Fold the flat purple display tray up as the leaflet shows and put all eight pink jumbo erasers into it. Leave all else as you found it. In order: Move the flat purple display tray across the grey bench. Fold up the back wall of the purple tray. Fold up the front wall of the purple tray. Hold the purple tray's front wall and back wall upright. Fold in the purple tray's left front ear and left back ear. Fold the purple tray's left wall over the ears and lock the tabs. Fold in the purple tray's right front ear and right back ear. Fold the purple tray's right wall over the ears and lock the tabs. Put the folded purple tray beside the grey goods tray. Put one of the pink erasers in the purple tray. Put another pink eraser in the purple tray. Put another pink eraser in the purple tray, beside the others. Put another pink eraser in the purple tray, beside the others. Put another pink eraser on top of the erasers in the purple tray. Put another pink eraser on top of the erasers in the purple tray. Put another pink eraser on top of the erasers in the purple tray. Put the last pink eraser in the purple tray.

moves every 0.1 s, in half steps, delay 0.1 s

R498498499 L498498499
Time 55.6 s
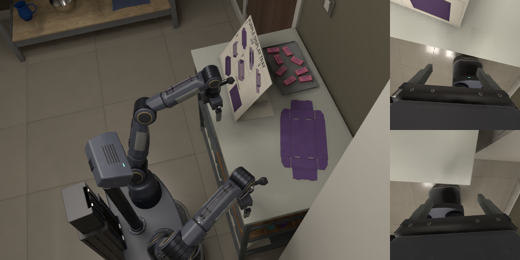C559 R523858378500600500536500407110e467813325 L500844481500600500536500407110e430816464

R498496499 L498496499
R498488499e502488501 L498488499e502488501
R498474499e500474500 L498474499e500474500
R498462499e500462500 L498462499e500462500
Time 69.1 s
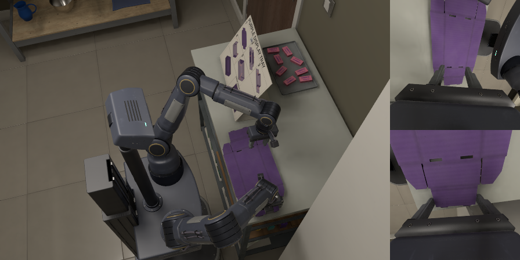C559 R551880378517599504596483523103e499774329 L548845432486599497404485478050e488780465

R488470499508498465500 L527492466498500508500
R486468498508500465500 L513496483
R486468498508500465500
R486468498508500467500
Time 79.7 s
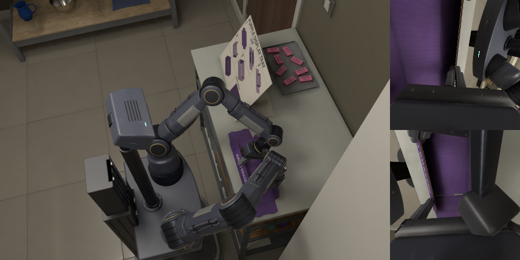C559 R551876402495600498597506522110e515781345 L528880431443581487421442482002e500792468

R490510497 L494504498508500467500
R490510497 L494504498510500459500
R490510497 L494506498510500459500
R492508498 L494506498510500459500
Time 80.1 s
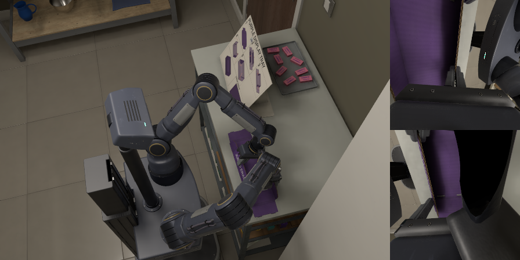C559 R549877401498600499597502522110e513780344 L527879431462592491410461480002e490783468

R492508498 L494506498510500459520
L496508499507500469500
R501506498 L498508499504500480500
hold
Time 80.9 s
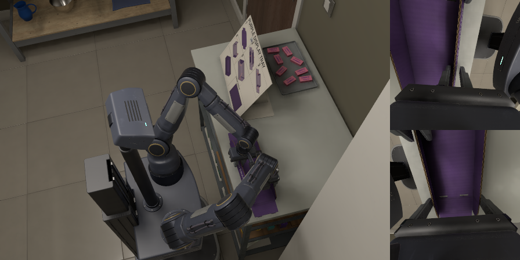C559 R547878401499600499597501523110e512779344 L526880431488599497403487478022e480776468

hold
R500500500501500498500 L500478500501498498500
L502456501501498496500
L502450501502498494500
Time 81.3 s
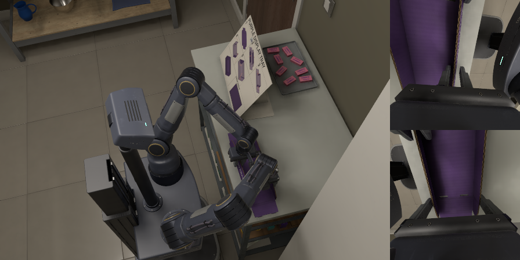C559 R547878401499600499597501523110e512779344 L526877431489599497403488477022e477775468

R500500500501500498490 L501460504502500494538
R500502500501500498490 L505468518503500490500
R500502500501500498490 L508474538504500487540
L516482561503500488540
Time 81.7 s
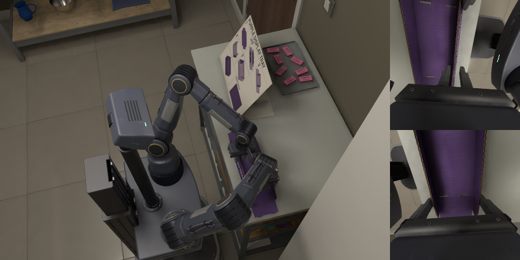C559 R547878401499600500597501523110e512779344 L528869433495600499403495477022e470772470

R500502500 L521490579502500492540
L523498584501500496540
R500502500501500498490 L521504579501500498540
R498502499500500500490 L516504561500500500540
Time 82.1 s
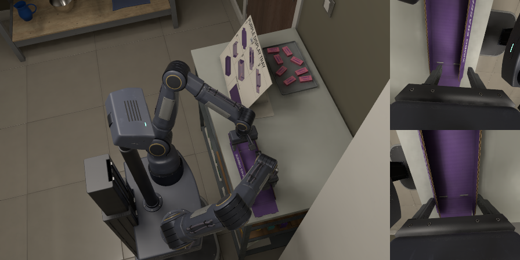C559 R547878401500600500597500523097e512779344 L532867449500600500403500477076e467772474

R498502499500500500490 L510502538
R498506499500500500490 L504500516
R496510499500500500490 L499502504
R496512499500500500490 L498514499
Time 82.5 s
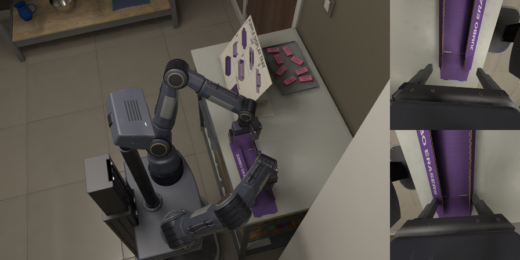C559 R547878401500600500597500523081e512779344 L534868457500600499403500477109e467773476

R500514500500500500490 L498528499
R502510501501500498490 L498534499
R501504498501500498490 L501534498
R502496499501500498490 L501532498
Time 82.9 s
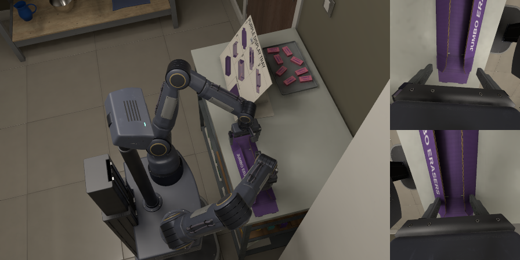C559 R547879401499600499597501523070e512779344 L534874457500600500403500477109e471774476

R502494499 L498530499
R501494498501500498505 L498518499
R498494499501500498540 L498506499
R498496499501500498540
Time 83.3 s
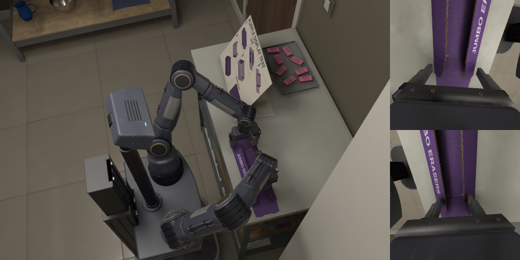C559 R547877401500600499597501523062e512779344 L534879457499600500403499477109e473775476

R498500499500500500540
R498502499500500500540 L498498499
R498502499500500500540
R498502499500500500540
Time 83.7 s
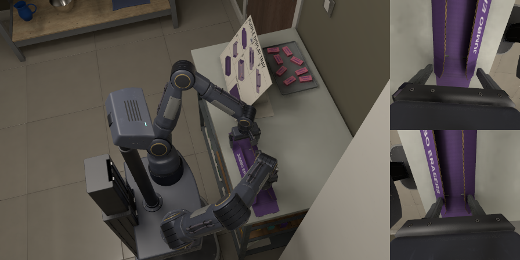C559 R548877401500600499597500522062e511779344 L534879457500600500403500477109e473775476

R498502499500500500540
R498502499500498500540
R498504499500500500530
R498504499500500500500
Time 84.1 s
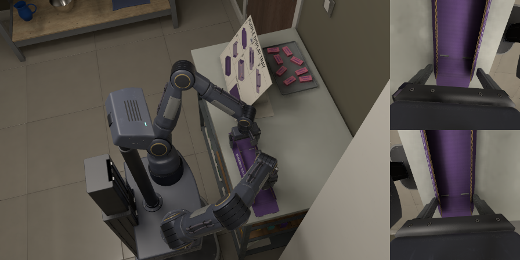C559 R548876401500600499597500523102e512779344 L534879456500600500403500477109e473775476

hold
hold
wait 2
L498502499
L498512499
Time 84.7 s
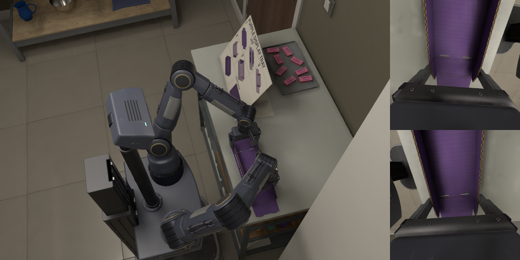C559 R548877401500600499597500523110e512779344 L534879456500600500403500477109e473775476

L498524499500500500490
L498520499501500498488
L498510499
L498504499
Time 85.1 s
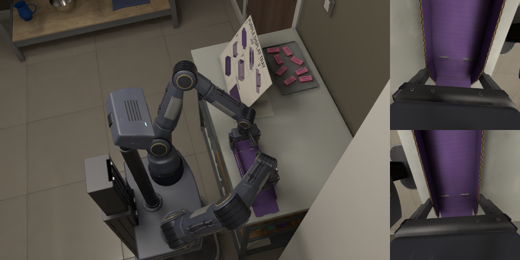C559 R548877401500600499597500523110e512779344 L534882456500600500403500477099e475776476

L500506500
L500508500
L500514500
L500516500
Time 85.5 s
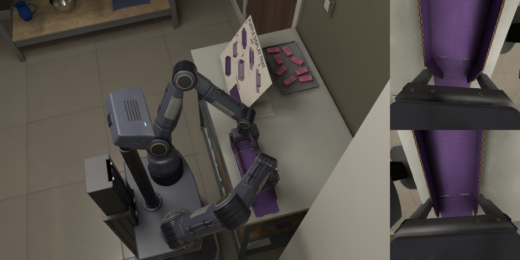C559 R547877401500600499597500523110e512779344 L534883457500600500403500477099e475776476

R499500496 L501518498
R504508472
R509516448 L499512498500500500500
R510526453 L498512499
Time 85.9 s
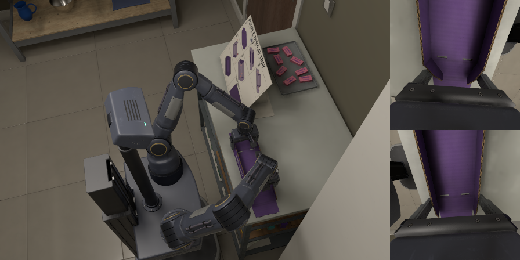C559 R548878397500600500597500523110e511778341 L534884456500600499403500477098e476777476

R506534473498500499490
R501528488498500499490
R500516494498500499488
hold
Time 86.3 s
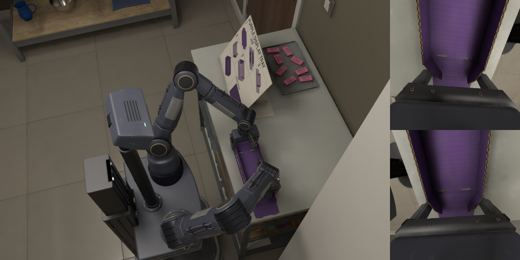C559 R549882394500600500597500523104e512779340 L534884456500600500403500477098e476777476

hold
R500500500500500500500 L500500500500500500500
R500500500500500500492
hold
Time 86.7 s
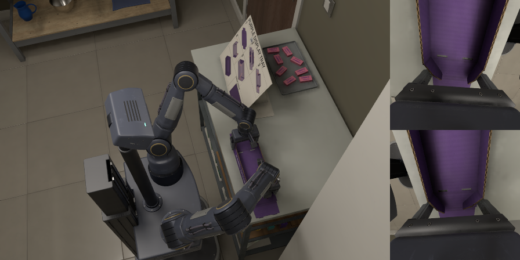C559 R549882394499600500597501522096e512779340 L535884456500600500403500476098e476777476

hold
L496500499
hold
R498502499501500498500 L496506499
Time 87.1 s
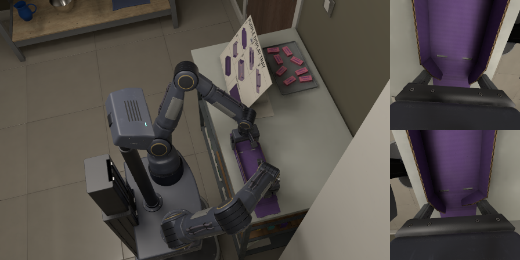C559 R549882394499600500597501523096e512779340 L534884456500600500403500476098e476777476

R498508499 L496510499500502500500
R500512500501500498500 L496512499
R500516500
R499516502
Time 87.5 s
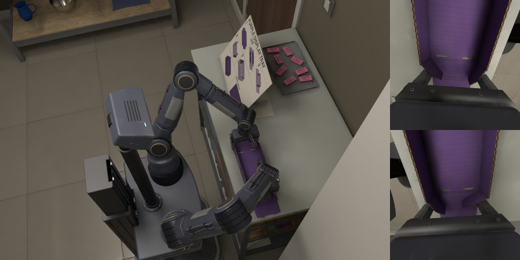C559 R549883394500600500597500523096e512779341 L534884456500600500403500477098e476777476

R499514502501500498503
R499514502
hold
hold
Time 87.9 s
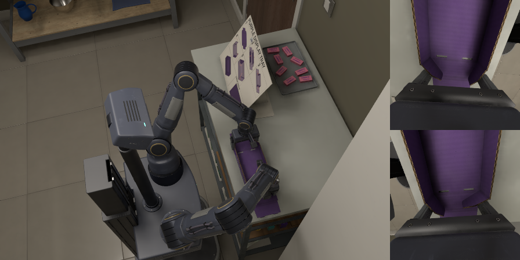C559 R549884394500600500597500523099e513780341 L534884456500600500403500477098e476777476

hold
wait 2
L501502498
L503494497500502500490
L501492502500502500490
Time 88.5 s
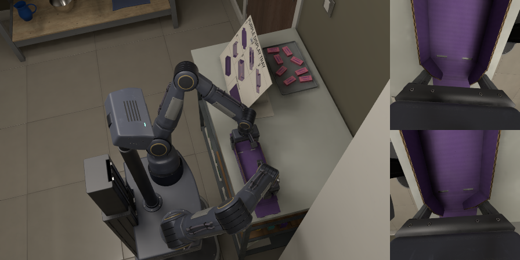C559 R549884394500600500597500523099e513780341 L534884456500600500403500477098e476777476

L500492508500502500490
L499496504501500498500
L501498498
L501498496500500500490
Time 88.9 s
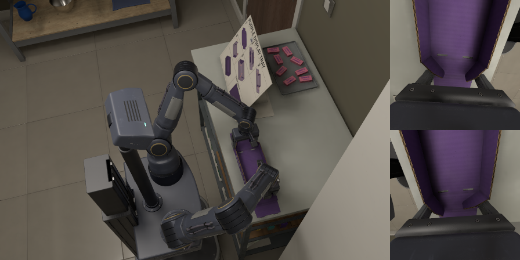C559 R549884394500600500597500523099e513780341 L535883457500600500403500477088e475777476

L501498496500500500490
L499498496500500500490
hold
L499498498501500498490
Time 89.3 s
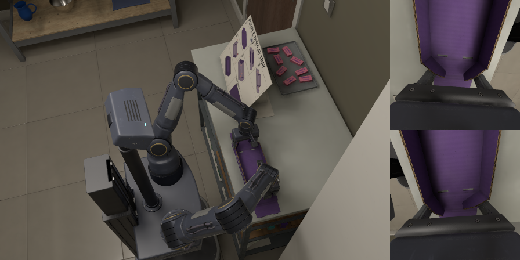C559 R549884394500600500597500523099e513780341 L535883457500600500403500477078e476777476

L500500500501500498490
L500500500498500499490
L500500500498500499471
L498498499500500500500
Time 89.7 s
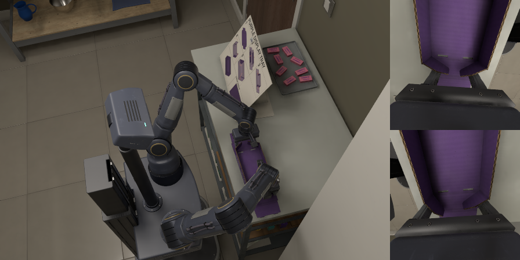C559 R549884394500600500597500523099e513780341 L535883457500600499403500477050e476777476

hold
hold
L499500496
L503500484
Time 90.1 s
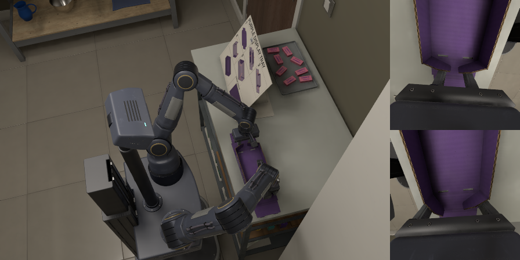C559 R549884394500600500597500523099e513780341 L535883457500600500403500477039e476777476

L507498469
L508498457
L510500451500500500516
L509500455
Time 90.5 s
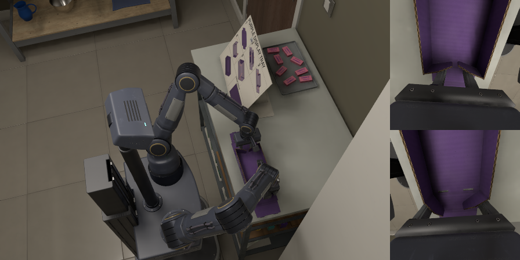C559 R549884394500600500597500523099e513780341 L537883449500600500403500477039e479777473

L507498462500500500532
L504498478
hold
hold
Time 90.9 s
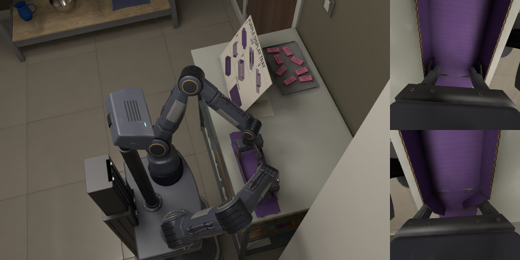C559 R549884394500600500597500523099e513780341 L538883444500600500403500477071e481778471

L497500503
L492500521
L488498542500500500539
L482496568
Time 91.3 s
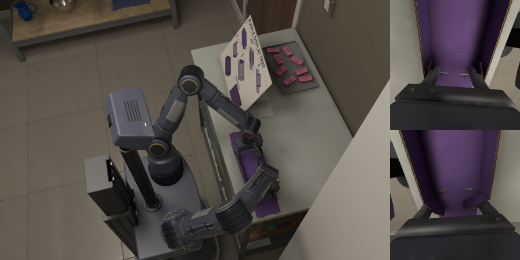C559 R549884394500600500597500523099e513780341 L537883446500600500403500477071e480777471

L480498584
L478498589
L480498582
L483498564
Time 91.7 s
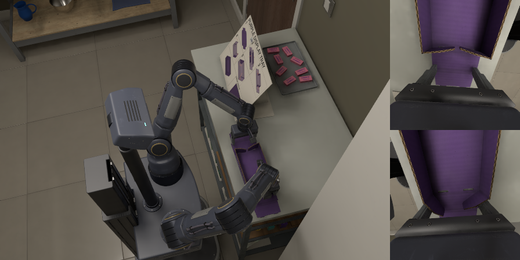C559 R549884394500600500597500523099e513780341 L533882465500600500403500477102e472776479

L488498540
L494500519
hold
hold
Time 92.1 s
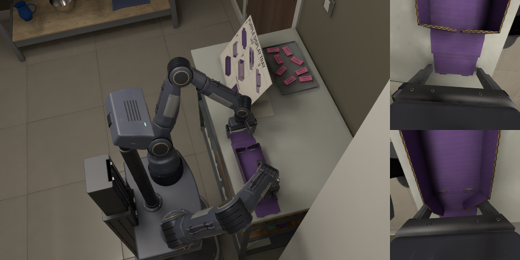C559 R549884394500600500597500523099e513780341 L532882471500600500403500477110e470776481

L498500499
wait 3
L501500498
L502502499501500498500
L501508498
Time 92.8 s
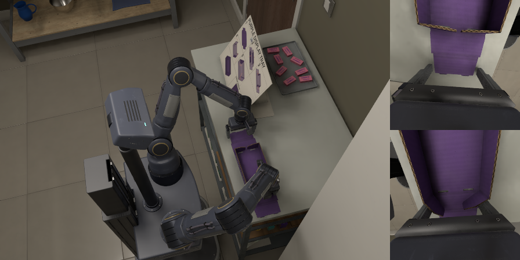C559 R549884394500600500597500523099e513780341 L532883471500600500403500477110e470776481

L498514499
hold
hold
hold
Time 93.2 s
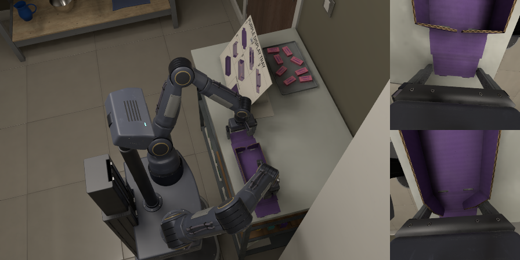C559 R549884394500600500597500523099e513780341 L532884471500600500403500477110e471777481

L498502499500500500475
hold
hold
hold
hold
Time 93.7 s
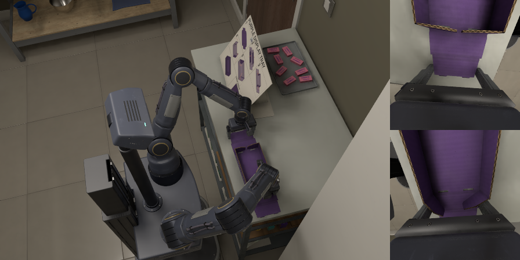C559 R549884394500600500597500523099e513780341 L532884471500600500403500477103e471777481

hold
L500498500
L501488498
L501476498
L500466494
L501462488
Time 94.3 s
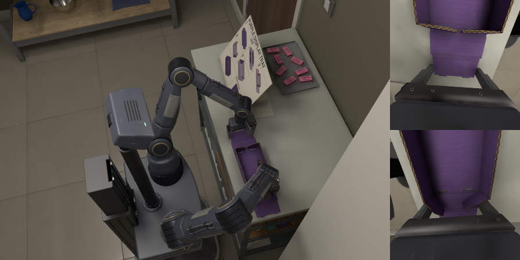C559 R549884394500600500597500523099e513780341 L532881471500600500403500477103e469776480

L504458480
L504458472
L507458462
L508464459
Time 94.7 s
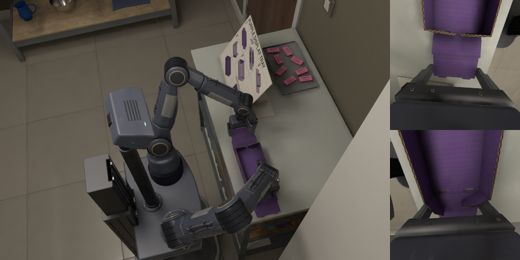C559 R549884394500600500597500523099e513780341 L532874469500600501403500477103e467774479

L510468453
L510474451
L510482453
L509488455
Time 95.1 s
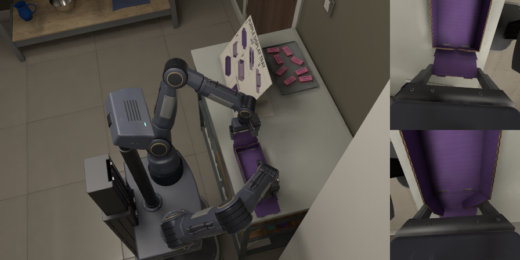C559 R549884394500600500597500523099e513780341 L535867459500600501403500477103e467773476

L505494470
hold
hold
hold
